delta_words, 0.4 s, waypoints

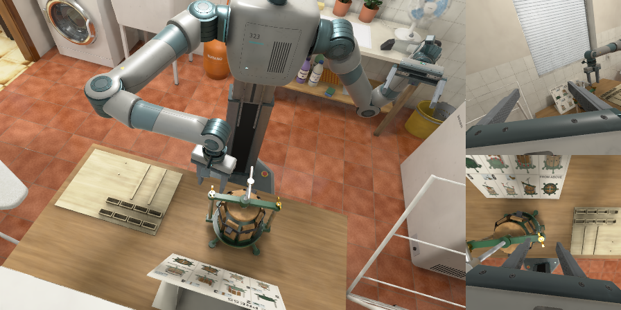R 16 841 498, 0 100 -1, -92 0 39, 68. L 605 543 678, -54 7 -84, -82 16 55, 128. Base. Camera 1148, 8 80 60, 99 -11 0

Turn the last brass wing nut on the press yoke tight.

R left 70 up 27 away 54 tipaway 0 open 25 L left 1 away 1 tipaway 0 B500500500
